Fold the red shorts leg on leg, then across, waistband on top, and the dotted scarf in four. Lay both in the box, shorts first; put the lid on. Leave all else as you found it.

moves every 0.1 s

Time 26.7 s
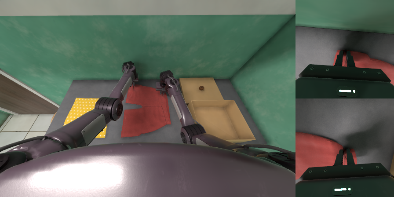C558 R532667364501599511600499500011e553615270 L470667385499599510600501500011e462594293 E500558

R495502499 L504501498
R495502499
R495502499 L504501498
R496502499 L504501498
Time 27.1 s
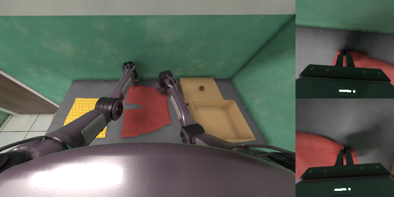C558 R531667364501599511600499500007e553615270 L471667385500599510600500501009e463594293 E500558

R496502499 L504501498
R496502499 L504501498
R496502499
hold
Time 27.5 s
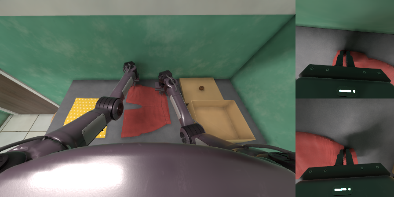C558 R530667364501599511600499500007e553615270 L472667385500599510600500500009e463593293 E500558

hold
hold
hold
L501501498e495504499
Le491507497
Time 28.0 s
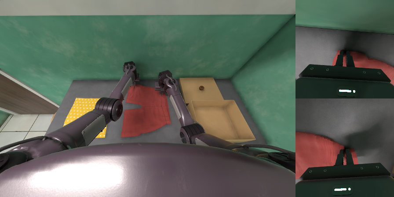C558 R530667364501599511600499500007e553615270 L472667385500599510600500500009e462594293 E500558

L500501498500500500500e491506498
L500501498e491504499
Le491502500
L500500498
